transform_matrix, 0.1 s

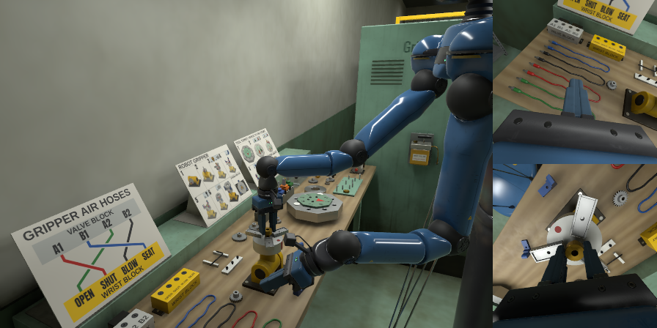R 599 103 996, 1 0 -100, 74 67 0, 31. L 539 405 999, 82 5 -57, 5 -100 0, 0. Base. Camera 388 1111 1542, 26 -92 -29, -97 -26 -3
right matrix: -0.667 0.745 0.009 0.599 0.745 0.667 -0.004 0.103 -0.009 0.005 -1.000 0.996; gripper: 0.031
left matrix: 0.573 0.053 0.818 0.539 0.027 -0.999 0.046 0.405 0.819 -0.004 -0.574 0.999; gripper: 0.000
base: 0.000 0.000 0.000

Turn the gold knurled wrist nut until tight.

right matrix: -0.218 0.976 0.010 0.598 0.976 0.218 0.004 0.105 0.002 0.011 -1.000 0.996; gripper: 0.001
left matrix: 0.573 0.053 0.818 0.539 0.028 -0.999 0.046 0.405 0.819 -0.003 -0.573 0.999
